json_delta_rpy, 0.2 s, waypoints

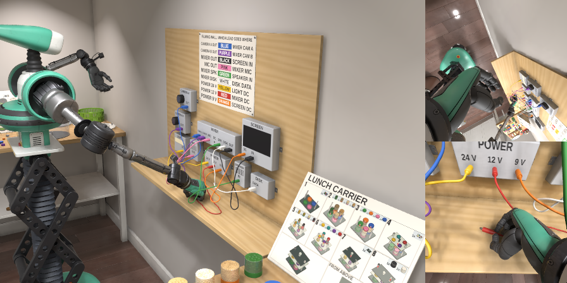R 526 -433 -3, 16 50 -85, 96 -29 1, 0, tips 18 36 106, 19 54 108, 6 43 74, -10 41 66, -21 40 59. L 405 254 408, 35 -91 -20, -10 -25 96, 20, tips 15 -29 124, 21 -64 125, 4 -65 125, -12 -65 122, -28 -67 109. Base. Camera -301 -1935 737, 50 82 -28, 85 -52 1

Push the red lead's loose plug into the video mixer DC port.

{"right": {"position": {"x": -0.3, "y": 1.3, "z": 2.7}, "rotation": {"roll": 0.0, "pitch": 0.2, "yaw": 0.2}, "thumb": {"thumb_x": 0.5, "thumb_y": 7.5, "thumb_z": -4.4}, "index": {"index_x": 2.0, "index_y": -7.8, "index_z": -5.5}, "middle": {"middle_x": 0.0, "middle_y": 0.1, "middle_z": -0.9}, "ring": {"ring_x": 0.0, "ring_y": 0.0, "ring_z": -1.5}, "little": {"little_x": 0.1, "little_y": 0.0, "little_z": -1.0}}, "left": {"position": {"x": 0.9, "y": -0.6, "z": -0.1}, "rotation": {"roll": 0.0, "pitch": 0.1, "yaw": 0.0}, "thumb": {"thumb_x": 0.1, "thumb_y": 0.2, "thumb_z": 0.0}, "index": {"index_x": 0.0, "index_y": -0.2, "index_z": 0.1}, "middle": {"middle_x": 0.0, "middle_y": -0.1, "middle_z": 0.0}, "ring": {"ring_x": 0.0, "ring_y": 0.1, "ring_z": 0.0}, "little": {"little_x": 0.1, "little_y": 0.2, "little_z": 0.0}}}
